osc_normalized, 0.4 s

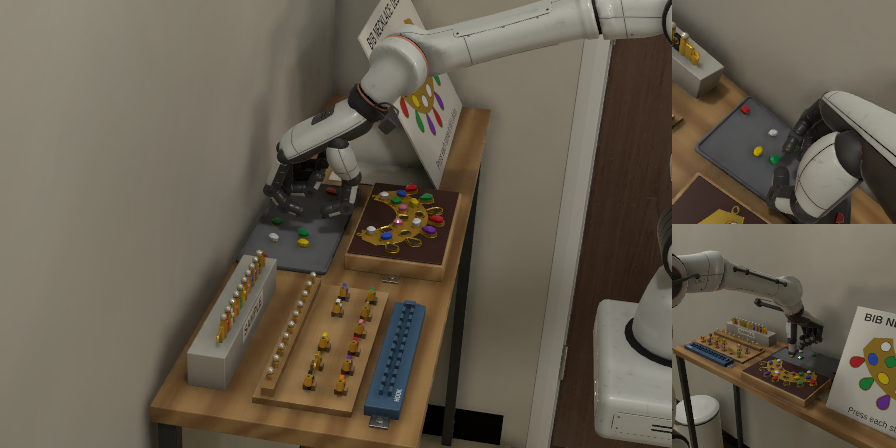R 650 43 888, -2 -2 -100, 100 9 -3, 9, tips 24 45 155, 25 88 156, 9 62 105, -14 57 94, -30 55 84. Base. Camera 338 1573 1685, 16 -87 -46, -98 -19 4

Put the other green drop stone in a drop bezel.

[0.068, 0.024, -0.152, 0.000, -0.004, 0.113, 0.86, 0.000, 0.000, 0.000, 0.000, 0.000, 0.000, 0.000, 0.000, 0.000, 0.000, 0.000, 0.000, 0.000, 0.000, 0.000, 0.000, 0.000, 0.000]
